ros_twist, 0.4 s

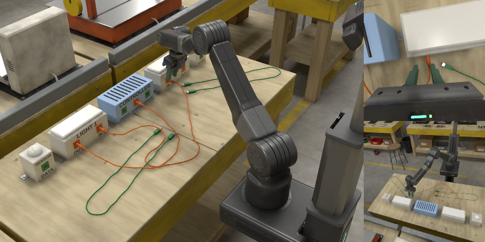R 726 -341 951, 27 -2 -96, -6 -100 0, 30. Base. Camera -352 974 1987, 49 -63 -61, -80 -60 -2

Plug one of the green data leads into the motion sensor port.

twist: {linear: {x: -0.062, y: 0.131, z: 0.006}, angular: {x: 0.00, y: 0.01, z: -0.67}}
gripper: {position: 0.030}
cmd_vel: {linear: {x: 0.000, y: 0.000}, angular: {z: 0.000}}
